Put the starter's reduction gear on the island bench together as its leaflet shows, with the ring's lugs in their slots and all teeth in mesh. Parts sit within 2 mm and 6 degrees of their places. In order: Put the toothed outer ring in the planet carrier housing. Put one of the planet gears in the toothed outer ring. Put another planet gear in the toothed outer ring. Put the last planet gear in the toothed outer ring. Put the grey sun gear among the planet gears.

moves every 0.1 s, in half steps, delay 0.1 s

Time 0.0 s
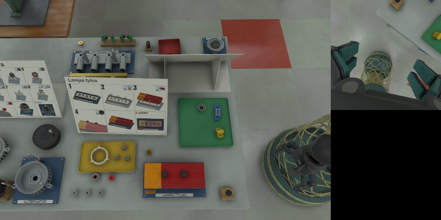C566 R603722295500600501470499595112e678618377

hold
B503500500
B512500500
B523500500
B533500500
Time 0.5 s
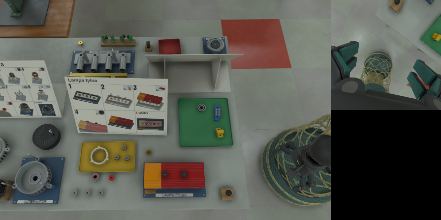C566 R596721293500600500470499595112e674618376

B543500500
B552500500
B559500500
B563500500
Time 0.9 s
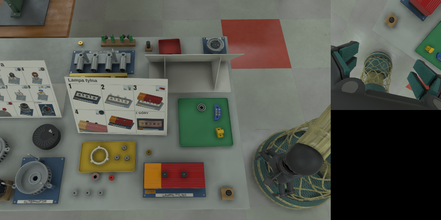C566 R577721287500600500470499595112e653618369

B565500501
B566500501
B564500500
B559500500
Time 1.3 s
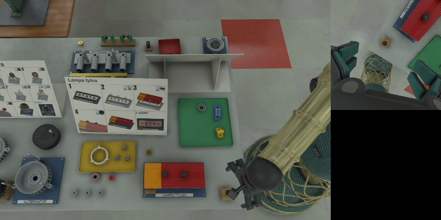C566 R547722277500600501469499595112e626618360

R503498501 B553500500
B545500500
B535500500
B524500500
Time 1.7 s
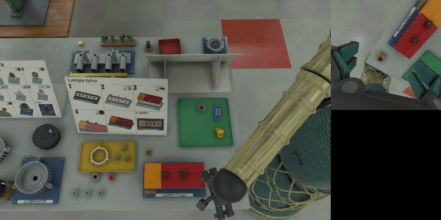C566 R530722272500600501469499595112e607618354

B513500500
hold
hold
hold
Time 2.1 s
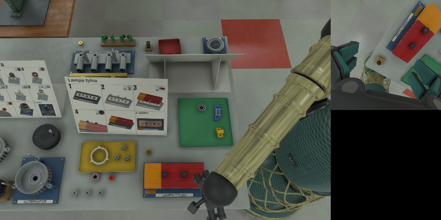C566 R529721271500600501469499595112e604618353

hold
hold
R502492499e500494500
R500482500e500484500
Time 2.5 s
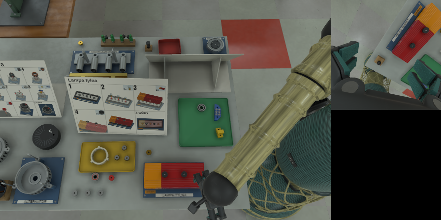C566 R528721271500600501469499595112e604618353

R500474500e500472500
R500466500e500464500
R502456499e500460500
R502448499e504458503
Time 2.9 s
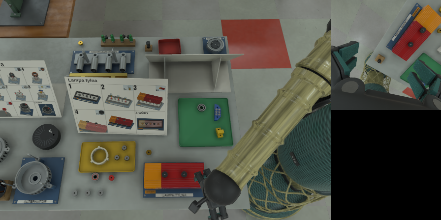C566 R529712271500600501469499595112e604610353

R500450500e504458503
R500456500e500460500
R500460500e500460500
R500464500e499460498
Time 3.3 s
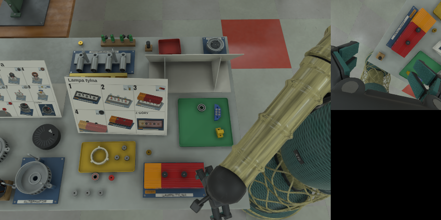C566 R528703271500600501469499595112e605601353

R500462500e500460500
R500462500e498460501
R500458500e500460500
R502460499e500460500
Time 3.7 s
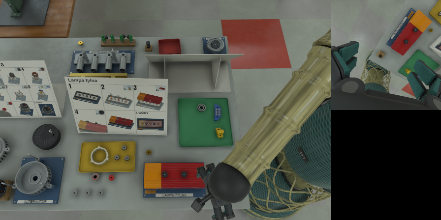C566 R528695271500600501469499595112e604592353

R502458499e500460500
R500462500e500460500
R500460500e500460500
R500460500e500460500
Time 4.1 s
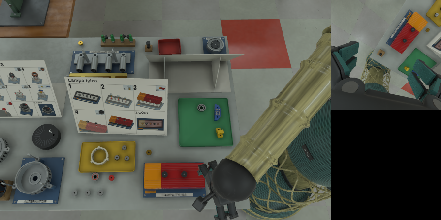C566 R528686271500600501469499595112e605584353

R500458500e500460500
R500460500e500460500
R502460499e500460500
R502462499e500460500
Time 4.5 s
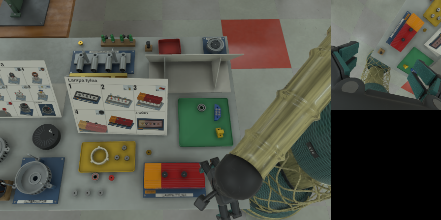C566 R529676271500600501469499595112e605575353

R500460500e500460500
R500462500e499460498
R500466500e499460498
R500474500e496462497
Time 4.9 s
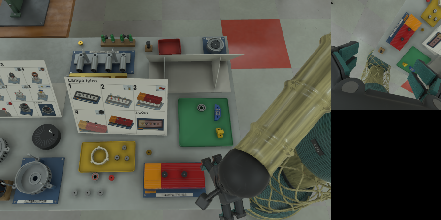C566 R528668271500600501469499595112e604566353

R500482500e497476499
hold
hold
R476518510500498500482
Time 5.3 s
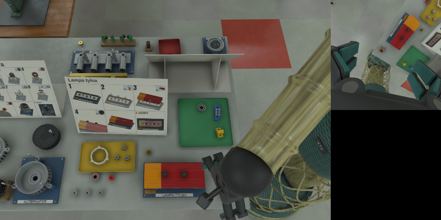C566 R528667271500600501469499595112e604563353

R450542520500494500500
R429560529500494500500
R420566533500494500500
R420566533498492501500
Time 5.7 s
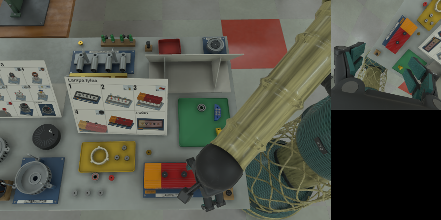C566 R512680278501600501464500593094e591568353

R421564535498492501500
R419566534501492502500
R417568535501492502500
R418568533499492503500
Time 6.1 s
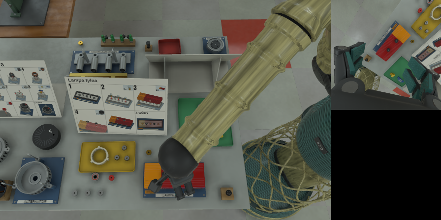C566 R497693284501600501459500591094e575576354

R419568534499492503500
R419566534499492503500
R419566534500492500500e429554515
R420568533500492500500e429558515
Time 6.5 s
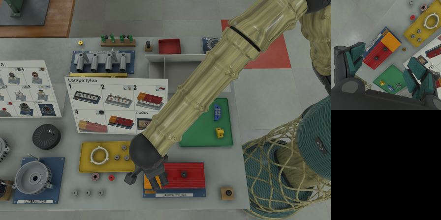C566 R477710293501600500453500588094e559588356

R419568534499492503500
R419566534499492503500
R419566534499492503500
R419568534499492503500
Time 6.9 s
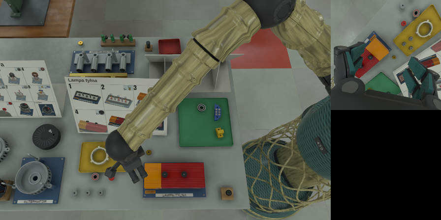C566 R462724300501600500448500586094e545602359

R419568534499492503500
R418566533499492503500
R419566532499492503500
R418568533501492502500
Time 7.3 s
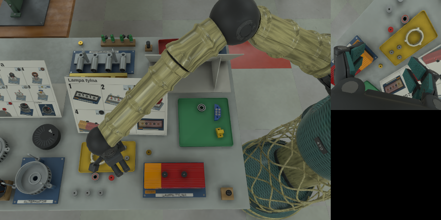C566 R444739307501600500443501582094e532619360

R419568534501492502500
R419568534499492503500
R422570532499494503500
R431578528499494503500
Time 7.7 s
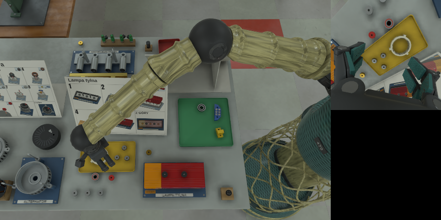C566 R425756316501600500438500579094e522640361

R442586522
R457580516499498503500
R471562509
R486532503
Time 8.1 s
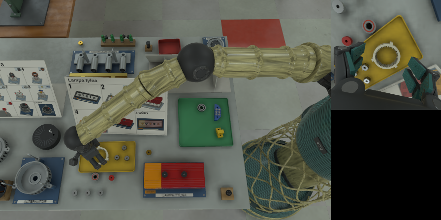C566 R417771319501600500437501578094e517660359

R497508499
hold
hold
hold
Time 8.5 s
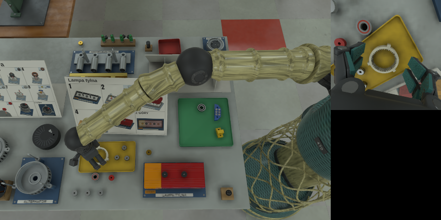C566 R416773319500600500437500578094e516661359

R500500500
hold
R499498498
hold
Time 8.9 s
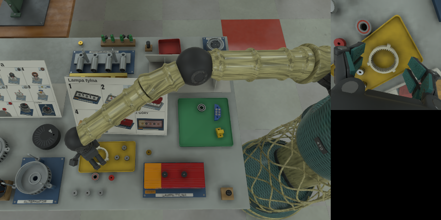C566 R416773319500600500437500578094e516661359

hold
hold
hold
R505516502
R509532504500502500500e495516512
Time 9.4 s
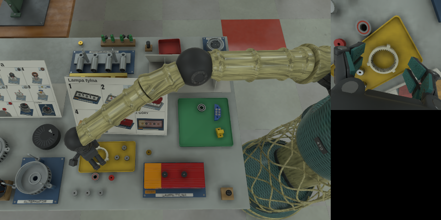C566 R416774319500600500437500578094e516661358

R506536503e498518508
R501526502
R501512497
hold
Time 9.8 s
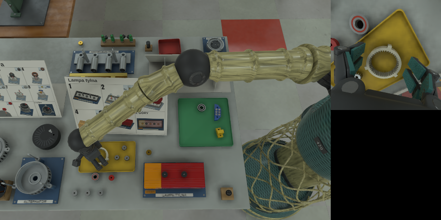C566 R417780320500600500438500578094e516665359

R502498499
hold
R500500500500500500478
hold
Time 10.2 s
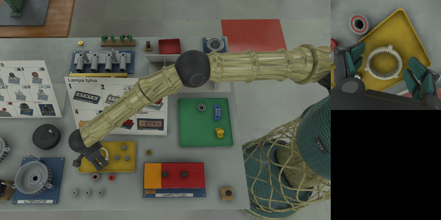C566 R417780320500600500438500578090e516665359

hold
hold
hold
R502498499500500500493
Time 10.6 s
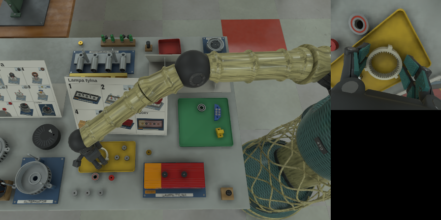C566 R417780320500600500438500578077e516665359

R502498499500500500504
hold
hold
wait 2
R500470500
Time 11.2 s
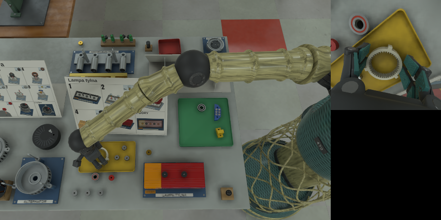C566 R417780320500600500438500578077e516665359

R501438502
R508410507500502500500
R517400516
R529400532502504499500
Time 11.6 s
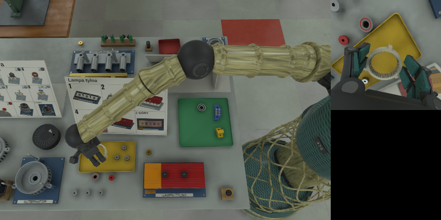C566 R419760322499600500439500579077e518651363

R542410548502508499500
R549418558499510498500
R551420561501508497500e537410562
R551422561501508497500
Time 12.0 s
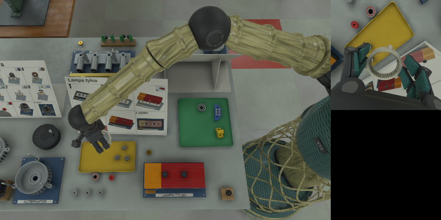C566 R428745333499600500443500582077e526628374

R550422560501510497500
R551422561501510497500
R551422561501510497500
R551422561501508497500
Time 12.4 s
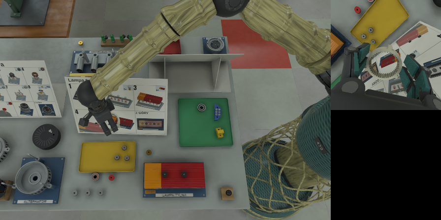C566 R439728346499600500449500586077e537611386

R551424561502508499500
R555428566502510499500
R561436567501510497500e561446558
R563446571501508497500
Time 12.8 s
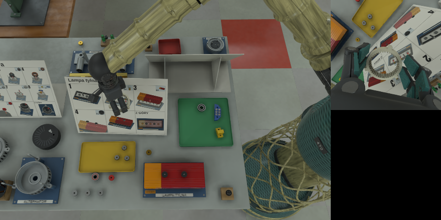C566 R452711362499600500456500590077e550597398

R566458578501508497500
R569470579501508497500
R572480580501508497500
R573490581502508499500
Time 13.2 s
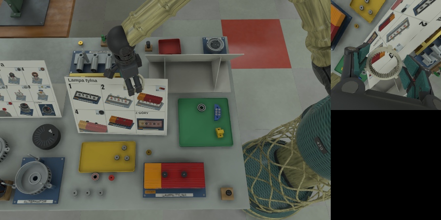C566 R465705377500600500461500592077e565587411

R576496582502508499500e564476561
R576500582501506497500
R574500583501506497500
R576500582502508499500
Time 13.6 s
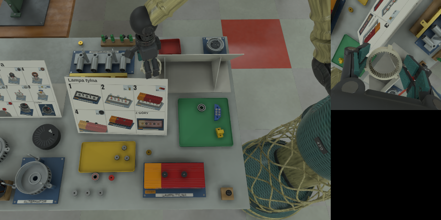C566 R483705397500600499466500594077e580583424

R574500579502508499500
R572498575502506499500
R568498572501506497500e560480518
R565502572501506497500e546456455
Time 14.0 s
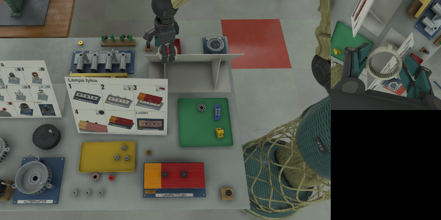C566 R497705412499600499470500596077e594578432

R563500571502506499500e533442405
R564498570503506501500e525448398
R570500572503506501500e521462416
R574510579502508499500e515476442
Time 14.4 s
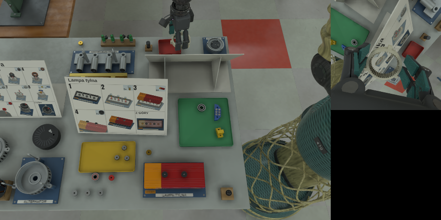C566 R511706427499600499475500597077e601568414

R571524582502508499500e509486466
R568538577502508499500e496496480
R566546569502510499500e477502478
R565556563502510499500e458508477
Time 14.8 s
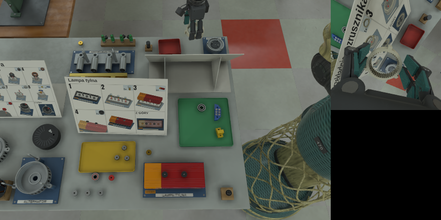C566 R528715446499600499482501598077e601567409

R561566558502508499500e443516483
R556574558502510499500e439526496
R553576558502510499500e452530528
R554576555502510499500e470532554
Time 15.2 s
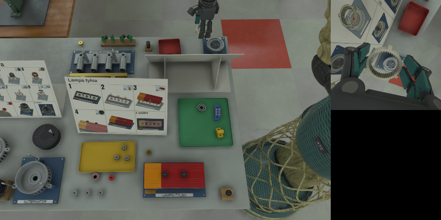C566 R539729457500600499488501599077e590572411

R557576551502510499500e480536569
R557578551502508499500e485538578
R554578550502508499500e486542580
R549580549502508499500e486548580
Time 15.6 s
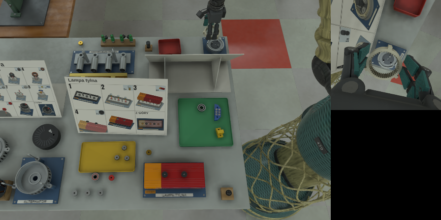C566 R551746469500600500495500600077e587580428

R543586543500508500500e482556582
R532582530500506500500e480558572
R517568516
R506548503
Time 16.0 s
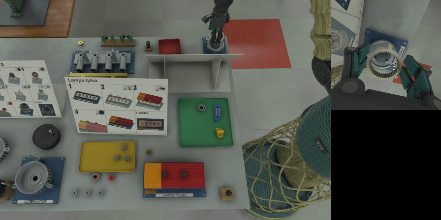C566 R558763476500600499499501600077e583592444

R504526498
R503510496
hold
hold
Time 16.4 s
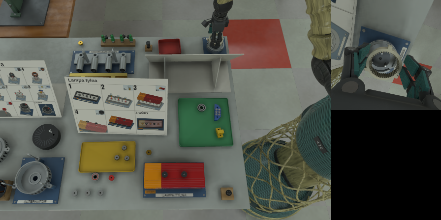C566 R559767476500600500499500600077e582595446

hold
R500502500
hold
hold
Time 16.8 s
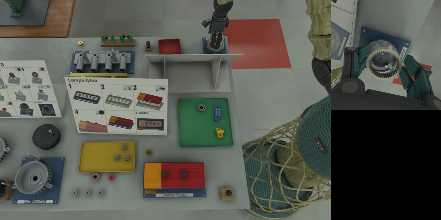C566 R559768476500600500499500600077e581595446

R501502488
R503508480
R503514485
R502518495
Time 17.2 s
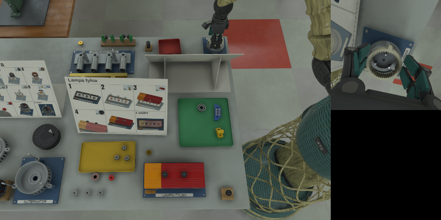C566 R559770474500600500499500600077e580596446

R500520500
R500518500
hold
R502504499
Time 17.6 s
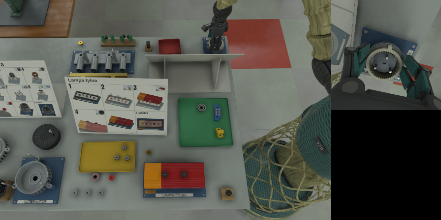C566 R559773474500600500499500600077e579599449

hold
hold
R502500499503500501514
R502500499503500501510
